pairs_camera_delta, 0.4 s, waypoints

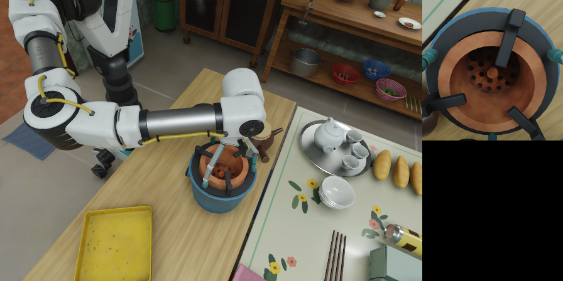R 39 72 737, -9 60 80, -99 -16 1, 169, tips 0 -91 200, 79 45 199, -79 45 199. Camera 1539, 9 -60 -80

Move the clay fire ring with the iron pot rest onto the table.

position x=+0 y=+0 z=+0 grip=-27 thumb thumb_x=+0 thumb_y=+14 thumb_z=+0 index index_x=-14 index_y=-8 index_z=+0 middle middle_x=+14 middle_y=-8 middle_z=+0
